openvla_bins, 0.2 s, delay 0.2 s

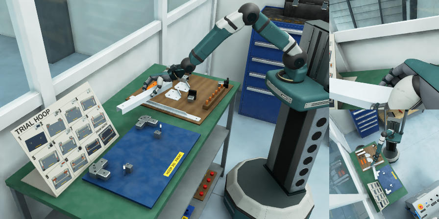R -79 -83 1520, -50 86 -12, -74 -35 57, 34, tips 15 22 124, 21 70 125, 4 71 125. Base. Camera 1746, 1 -83 -55

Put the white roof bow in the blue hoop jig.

110 156 99 129 119 121 50 128 128 128 128 128 128 128 128 128 128 128 128
